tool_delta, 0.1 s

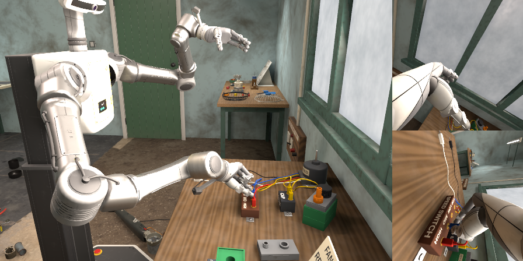R 169 490 854, 71 70 -5, 15 -8 99, 0, tips 17 38 134, 17 60 136, 7 49 67, -11 47 59. L 147 33 1185, 39 49 -78, -90 3 -44, 104, tips 9 10 133, 25 -112 135, 7 -113 135, -11 -113 131. Base. Camera 547, -1 30 95, 100 2 0

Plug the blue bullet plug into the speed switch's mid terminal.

R506498506500501500500t511537481i508465480m500500500r500499501 L500499501 B500500500
